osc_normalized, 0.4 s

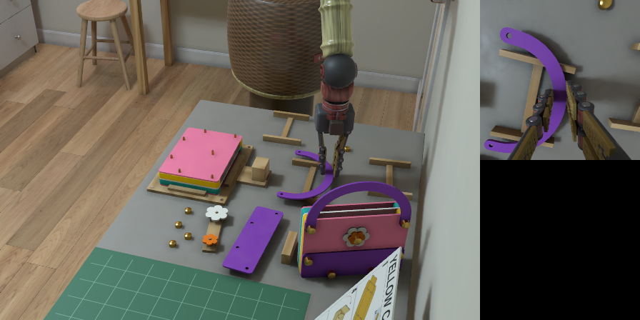R 612 -300 40, 0 1 -100, 53 85 1, 20. Base. Camera 1582 -1210 973, -69 45 -57, 55 84 0

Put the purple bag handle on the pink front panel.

[-0.049, 0.293, 0.321, 0.000, 0.003, -0.469, 0.78, 0.000, 0.000, 0.000]
